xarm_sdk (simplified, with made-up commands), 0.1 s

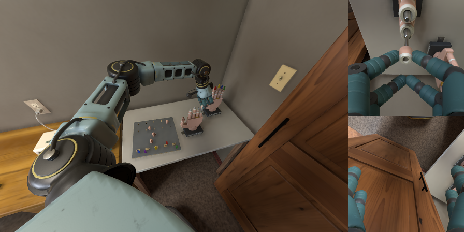R 398 -189 605, 0 0 -100, 0 100 0, 112, tips 19 -66 131, 19 66 131, -19 66 131, -19 -66 131. L 623 233 229, 25 -19 -95, 57 82 -1, 12, tips 19 14 130, 19 -14 131, -19 -6 128, -19 6 128. Base. Head 39 46. Camera 117 52 651, 54 44 -72, 63 -78 0
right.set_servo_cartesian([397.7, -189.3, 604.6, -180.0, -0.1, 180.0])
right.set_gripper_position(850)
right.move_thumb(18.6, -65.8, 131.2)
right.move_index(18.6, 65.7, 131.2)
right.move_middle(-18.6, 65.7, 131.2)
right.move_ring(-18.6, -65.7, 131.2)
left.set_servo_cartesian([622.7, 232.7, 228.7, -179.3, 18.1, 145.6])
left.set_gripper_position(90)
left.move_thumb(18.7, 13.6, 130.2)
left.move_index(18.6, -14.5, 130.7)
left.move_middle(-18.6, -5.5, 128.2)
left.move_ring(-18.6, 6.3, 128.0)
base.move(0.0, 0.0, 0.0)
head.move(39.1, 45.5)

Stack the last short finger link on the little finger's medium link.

right.set_servo_cartesian([397.7, -189.2, 604.6, -180.0, -0.1, 180.0])
left.set_servo_cartesian([622.6, 233.3, 208.9, -179.3, 18.1, 145.6])
left.set_gripper_position(0)
left.move_thumb(18.7, 4.4, 126.9)
left.move_index(18.6, 0.7, 124.6)
left.move_middle(-18.6, 2.5, 124.5)
left.move_ring(-18.6, -1.7, 124.3)
base.move(-0.1, 0.0, 0.0)
head.move(38.9, 45.5)
